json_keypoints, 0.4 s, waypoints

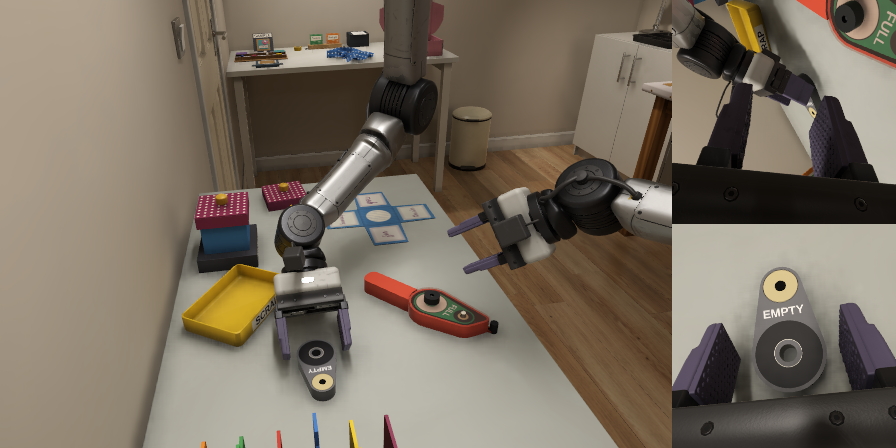R 339 -164 35, 51 64 -57, 78 -63 0, 74. L 145 -44 145, 30 -77 -57, 20 63 -75, 44. Base. Camera 703 209 519, -65 -58 -49, -65 76 -3
{"right": {"points": [277.2, -241.0, 103.5, 302.0, -134.2, 35.5, 375.7, -193.3, 35.3]}, "left": {"points": [109.3, 48.2, 213.5, 151.2, -23.5, 121.1, 138.2, -64.2, 169.3]}, "base": [0.0, 0.0, 0.000]}

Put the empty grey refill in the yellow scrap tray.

{"right": {"points": [277.3, -240.9, 99.4, 317.8, -146.8, 31.2, 360.2, -180.8, 31.2]}, "left": {"points": [109.3, 48.2, 213.5, 151.1, -23.7, 121.2, 138.2, -64.3, 169.4]}}
